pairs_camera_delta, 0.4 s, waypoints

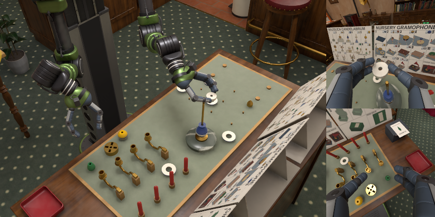R -264 74 1156, 25 94 21, -92 30 -24, 60, tips 0 -39 145, 12 38 147, -12 38 147. L 172 -52 1194, 83 55 6, -47 77 -44, 31, tips 0 25 146, 12 -22 146, -12 -25 147. Base. Camera 1112, -4 -69 -72

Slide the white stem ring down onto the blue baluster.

R: position x=+0 y=+0 z=+0 rotation rx=-0.1 ry=+0.0 rz=+0.0 thumb thumb_x=+0 thumb_y=+0 thumb_z=+0 index index_x=+0 index_y=+0 index_z=+0 middle middle_x=+0 middle_y=+0 middle_z=+0 | L: position x=-11 y=+5 z=-6 rotation rx=-0.3 ry=+1.0 rz=+1.0 grip=-15 thumb thumb_x=+0 thumb_y=-2 thumb_z=+0 index index_x=+0 index_y=+0 index_z=+0 middle middle_x=+0 middle_y=+5 middle_z=-1 | base forward=+0 left=+0 turn_left=+0.0
